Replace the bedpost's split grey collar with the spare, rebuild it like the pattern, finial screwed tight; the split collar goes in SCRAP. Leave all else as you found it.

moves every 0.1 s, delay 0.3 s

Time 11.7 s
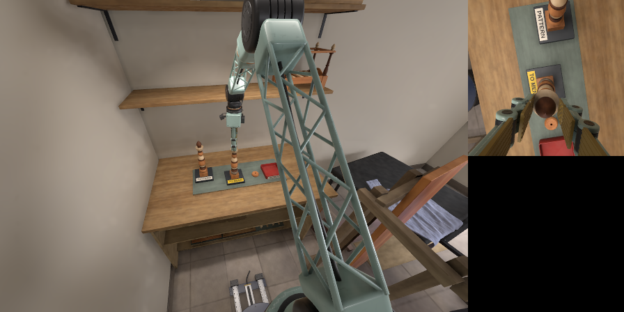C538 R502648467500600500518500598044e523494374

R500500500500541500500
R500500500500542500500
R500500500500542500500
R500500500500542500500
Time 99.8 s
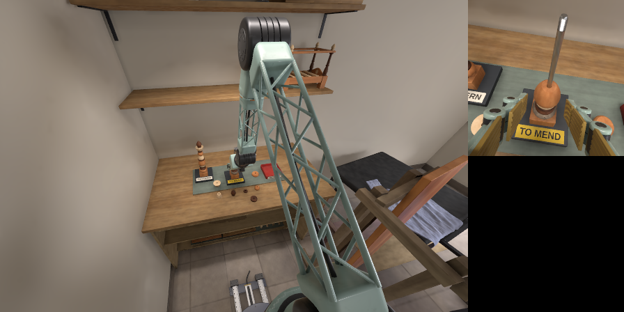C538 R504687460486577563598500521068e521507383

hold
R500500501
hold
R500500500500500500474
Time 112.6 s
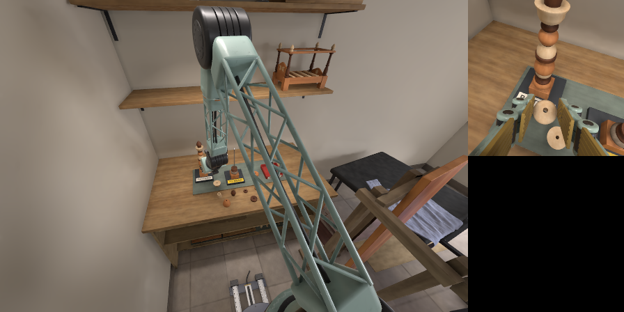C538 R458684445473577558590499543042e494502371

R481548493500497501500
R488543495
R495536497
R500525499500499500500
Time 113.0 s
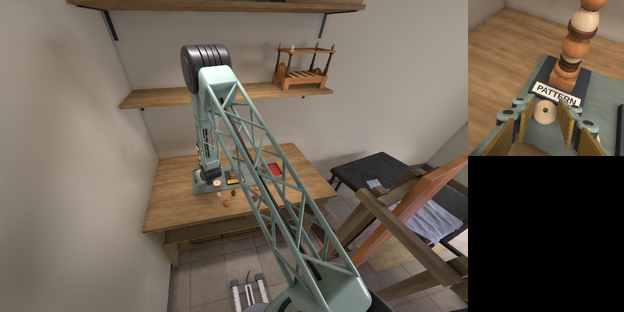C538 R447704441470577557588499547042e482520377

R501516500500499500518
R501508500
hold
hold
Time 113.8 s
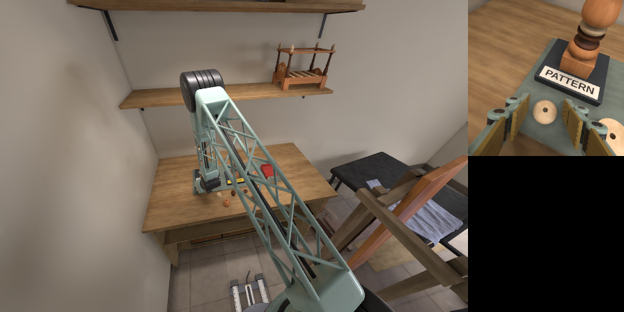C538 R445719440469576557587500549061e476537384

R500493500
R501485500
R506477500
R514475501499502500500
R526476503499504500500
R538479505500505500500
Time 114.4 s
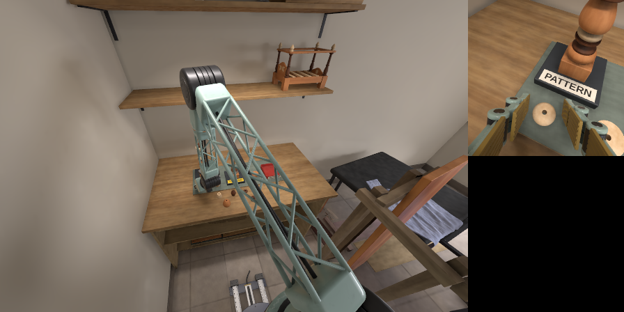C538 R445714441469576557587500549061e477534383

R547484506500506500500
R552488507500507500500
R553490507500507500500
R554491507500507499500
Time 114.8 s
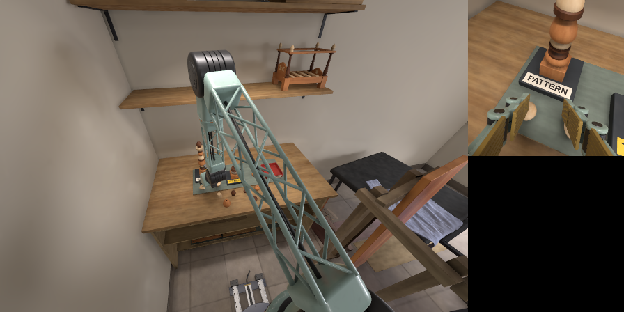C538 R457705442472576558590500544061e485524381

R553490507500508499500
R553491506500508499500
R551491507500508499500
R549491508500508499500
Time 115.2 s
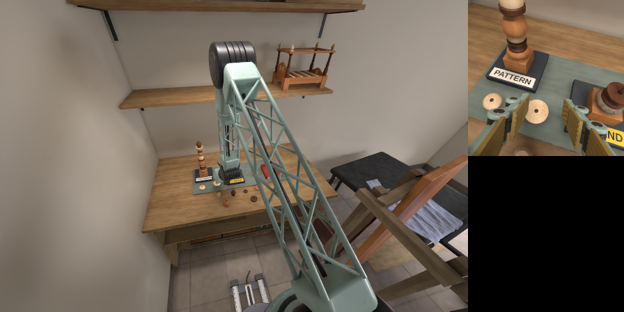C538 R480701444477577560594500535061e500519385

R539493508500506499500
R529495509500505499500
R515499510
R505500509
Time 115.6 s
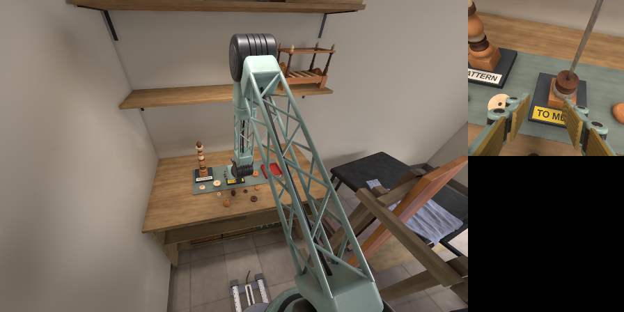C538 R501697447484577562597501525061e515515387

R500500506
hold
hold
hold
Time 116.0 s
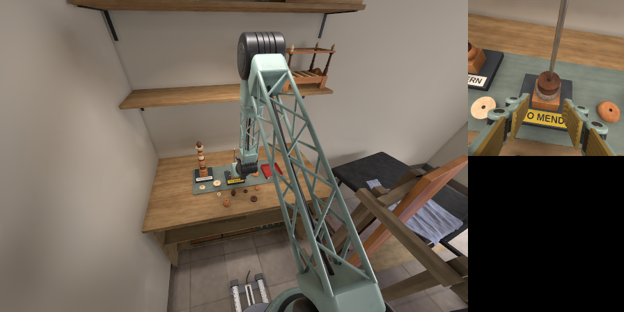C539 R506696451486577563598500522061e521514388

R499501504
R498502510
R496503518
R494503524
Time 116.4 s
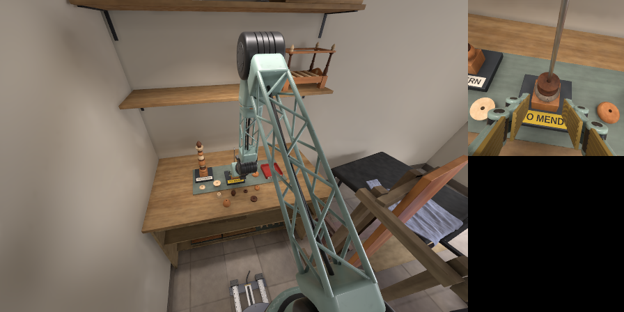C538 R506696451486577563598500522061e520514388

R494503524
R495503521
R497502517
R498501513
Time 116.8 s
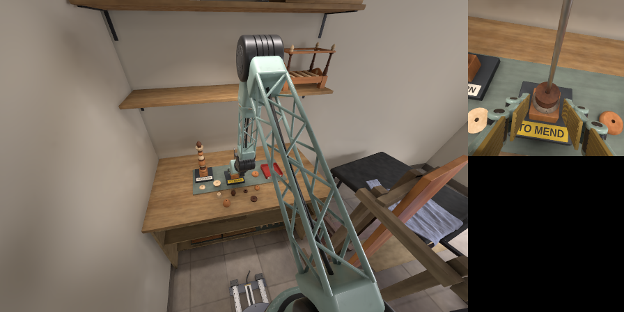C538 R504697459486577563598500522061e520515389

hold
R499500502
hold
R500500500500501500476
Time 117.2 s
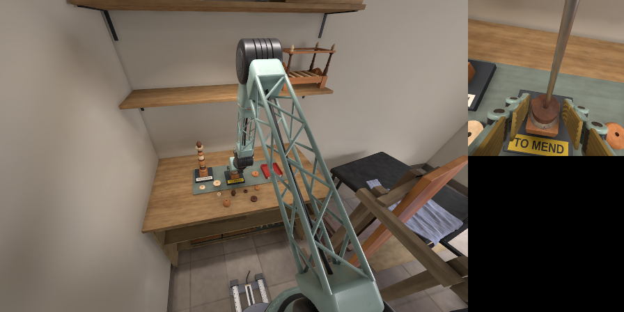C538 R503698465486577562598500522061e520518390

hold
hold
hold
hold
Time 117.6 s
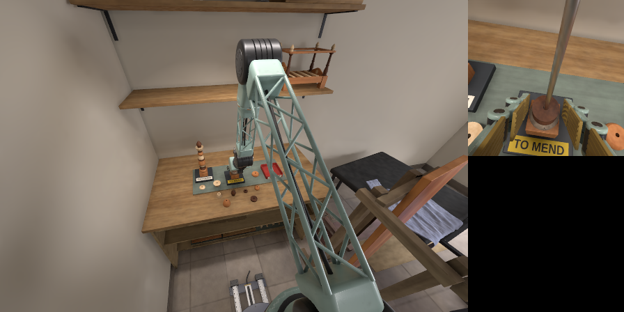C538 R503698465487577563598500521060e519518390

hold
hold
R500500500500500500490
hold
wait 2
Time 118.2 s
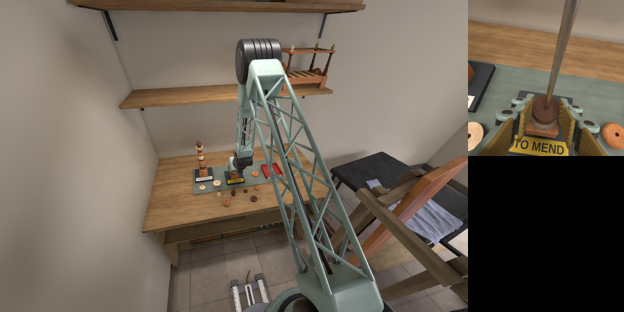C538 R503698465487577563598500521044e519517390

hold
R500493500
R500484500
R500471500
R500463500
R500457500
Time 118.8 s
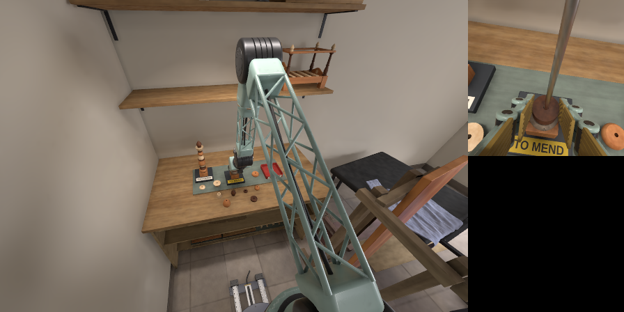C539 R503696465487577563598500521044e519517389

R500455500
R500454500
R500454500
R500454500
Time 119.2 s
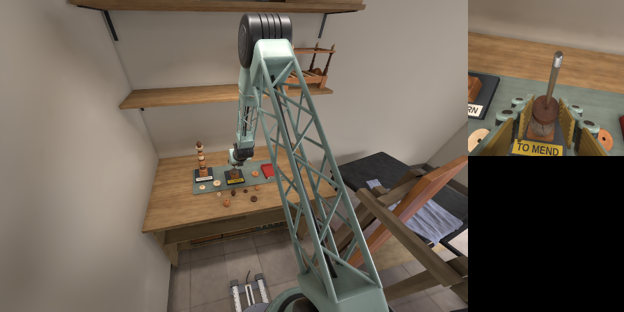C538 R503681466487577563598500521044e521504382

R500455500
R500455500
R500455500
R501458500
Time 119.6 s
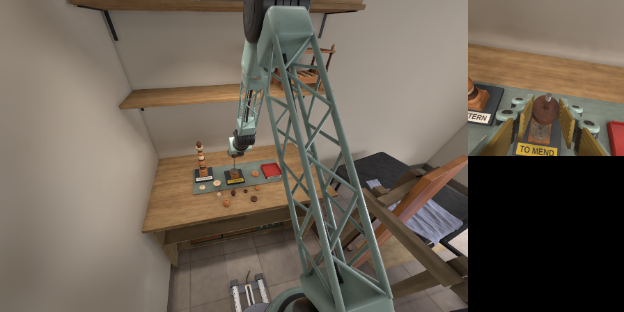C538 R503661465487577562598500521044e524489370

R504464498
R511474494501501500500
R518483490501502500500
R527495485500503500500
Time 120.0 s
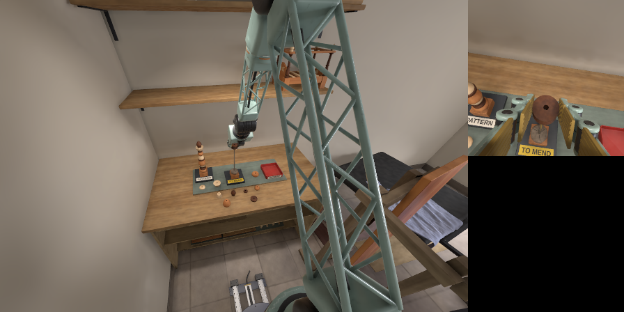C538 R504642465487577562598500521044e527474355

R534506482500504500500
R537519482500505500500
R538531483500505500500
R537539485499505500500
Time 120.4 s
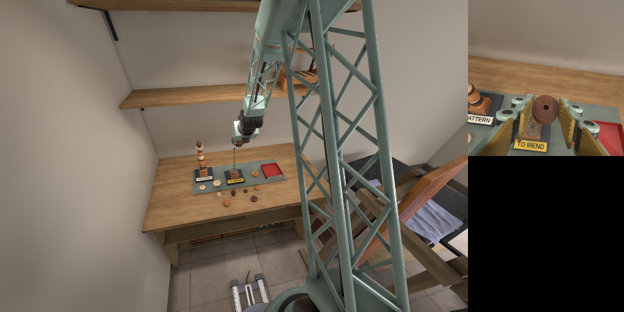C538 R512638460489577563598500518044e531470350

R535542487499505499500
R532543488500505499500
R531544489500505499500
R532544489500505499500
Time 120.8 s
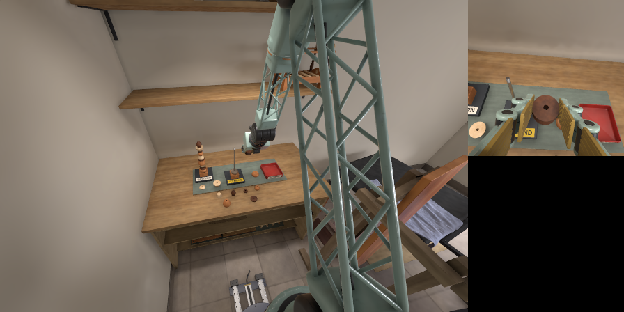C538 R527651453492576564599501511044e538474356

R532544489499505499500
R531544489499506499500
R531544489499506499500
R531544489500505499500
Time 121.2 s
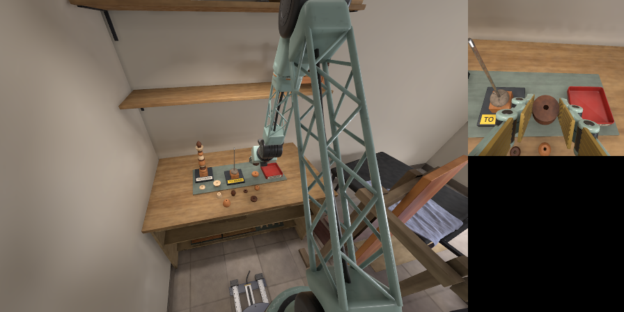C538 R542671448497576565600501505044e546490373

R531544489500505500500
R530545489500505500500
R528546489500505499500
R525548491500504499500
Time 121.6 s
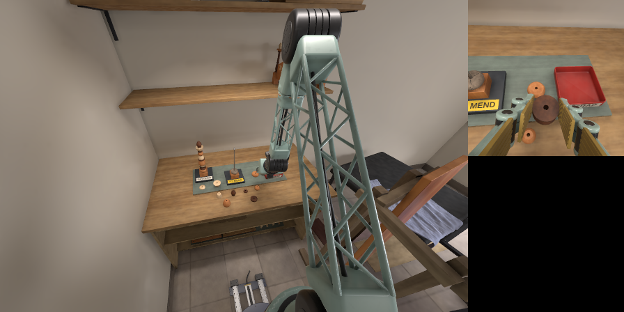C538 R553687444501577564600500498044e551502383

R520548493500504499500
R513543495
R506536497
R502525499
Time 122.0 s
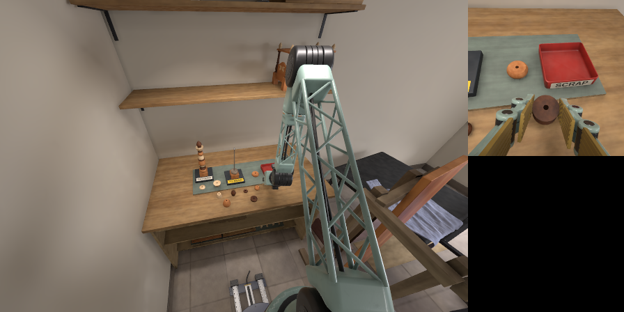C538 R565709439505577564600500492044e562527398

R500516500500500500518
R499508499
hold
hold
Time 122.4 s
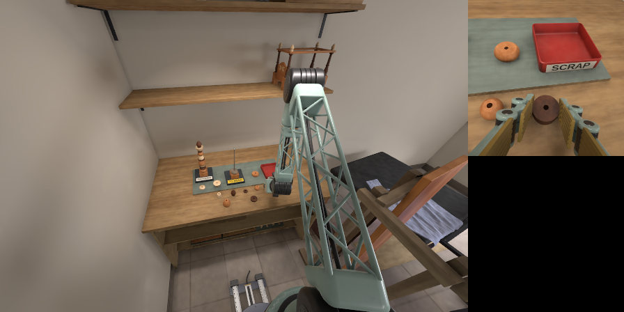C538 R567721439506576564600500491044e564540403

hold
hold
R500492500
R500483500
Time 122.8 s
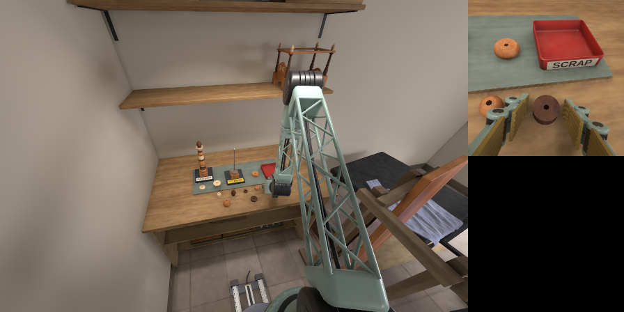C538 R567722439506576564600500491062e564541404

R497470500
R493463501
R485462503499498500500
R477468503499496500512
